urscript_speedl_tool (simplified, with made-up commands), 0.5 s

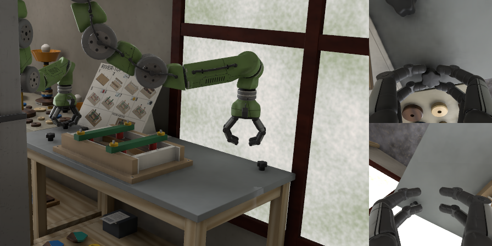R 209 438 1505, 1 100 0, -99 1 14, 32, tips 18 -24 131, 18 24 131, -18 24 131, -18 -24 131. L -489 543 2027, 0 100 0, -83 0 -55, 17, tips 18 18 130, 18 -16 130, -18 -16 130, -18 16 131. Base. Camera 1333, 1 24 97, 100 -4 0

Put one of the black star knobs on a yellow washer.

right: speedl(in_tool([0.000, 0.000, 0.000, 0.00, 0.00, 0.00]), a=5)
right: rq_move(190)
right: set_thumb([0.000, 0.000, 0.000])
right: set_index([0.000, 0.000, 0.000])
right: set_middle([0.000, 0.000, 0.000])
right: set_ring([0.000, 0.000, 0.000])
left: speedl(in_tool([-0.001, 0.000, -0.014, 0.00, 0.00, 0.00]), a=5)
left: rq_move(254)
left: set_thumb([0.000, -0.003, -0.001])
left: set_index([0.000, 0.000, -0.001])
left: set_middle([0.000, 0.003, -0.001])
left: set_ring([0.000, -0.004, -0.001])
set_base([0.000, 0.000, 0.000])
